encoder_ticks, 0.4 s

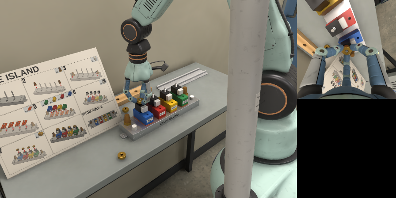R joints -18 12 123 -4 38 -100, 360 121 116, 0 0 -100, -51 86 0, 20, tips 0 -17 146, 17 9 146, -15 9 146. Torso joints 280. Base. Camera -241 555 586, 66 -52 -54, -63 -78 -3
1842,2187,3444,2005,2478,911,20,0,-17,146,17,9,146,-15,9,146,280,0,0,2048

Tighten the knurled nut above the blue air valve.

1841,2189,3441,2008,2481,1532,5,0,-7,142,4,3,140,-6,3,141,280,0,0,2048
